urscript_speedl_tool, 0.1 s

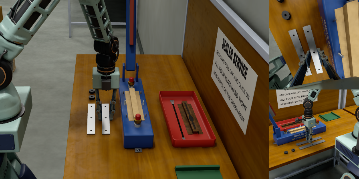R -76 784 1261, 0 100 0, 100 0 8, 27. Base. Camera 806, 2 47 88, 100 -4 0

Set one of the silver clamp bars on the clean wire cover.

speedl(in_tool([0.001, -0.004, -0.043, 0.00, 0.00, 0.00]), a=5)
rq_move(255)
set_base([0.000, 0.000, 0.00])
